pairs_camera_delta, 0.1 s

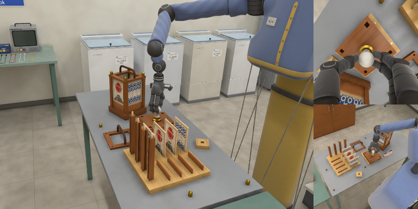R 5 24 1627, -3 91 42, -40 37 -84, 35, tips 0 -30 176, 15 27 178, -15 29 178. Base. Camera 1620, 4 -91 -42

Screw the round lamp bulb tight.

position x=-2 y=+0 z=-1 rotation rx=-0.9 ry=+22.2 rz=+10.2 grip=-15 thumb thumb_x=+0 thumb_y=+13 thumb_z=-4 index index_x=+0 index_y=-10 index_z=-3 middle middle_x=+0 middle_y=-10 middle_z=-3 | base forward=+0 left=+0 turn_left=+0.0
